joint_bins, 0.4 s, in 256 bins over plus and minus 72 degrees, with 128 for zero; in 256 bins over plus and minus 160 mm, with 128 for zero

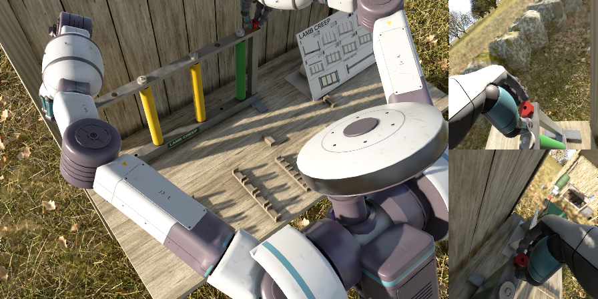R joints 143 32 -121 69 82 -99 114, 894 -367 404, 0 0 -100, 8 -100 0, 24, tips 20 30 153, 34 75 155, 8 74 154. L joints 136 25 -114 52 86 -115 132, 895 353 407, 0 0 -100, 42 -91 0, 40, tips 21 -28 153, 34 -88 154, 9 -89 155. Torso joints 425. Base. Camera -99 435 1326, 51 -33 -80, -58 -82 -4

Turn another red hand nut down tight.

127 126 129 124 130 123 134 20 128 128 128 128 128 128 128 128 128 128 128 128 128 128 128 128 86 128 128 128 128 128 128 128 128 128 128 128 128 128
